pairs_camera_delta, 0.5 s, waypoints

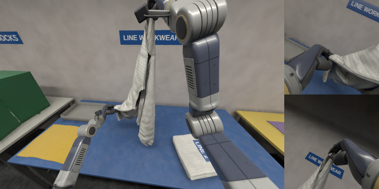R 29 -293 351, -27 -21 94, -8 -97 -24, 0, tips 11 52 119, 21 58 126, 3 61 126, -12 53 122, -28 54 109. L -180 108 682, 73 3 68, 51 64 -57, 0, tips 17 -52 119, 23 -62 127, 4 -56 125, -13 -50 122, -27 -53 109. Base. Head 6 30. Camera 746, 0 -86 -50

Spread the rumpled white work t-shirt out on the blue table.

R: position x=+45 y=+5 z=-5 rotation rx=-1.4 ry=+1.2 rz=+0.1 thumb thumb_x=+10 thumb_y=+26 thumb_z=-18 index index_x=-1 index_y=-25 index_z=-12 middle middle_x=+2 middle_y=-13 middle_z=-6 ring ring_x=+0 ring_y=+0 ring_z=+0 little little_x=+0 little_y=+0 little_z=+0 | L: position x=-54 y=-53 z=-36 rotation rx=+6.1 ry=-5.0 rz=+9.3 thumb thumb_x=+4 thumb_y=-26 thumb_z=-18 index index_x=-4 index_y=+30 index_z=-14 middle middle_x=+1 middle_y=+11 middle_z=-6 ring ring_x=+0 ring_y=+0 ring_z=+0 little little_x=+0 little_y=+0 little_z=+0 | base forward=+0 left=+0 turn_left=+0.0
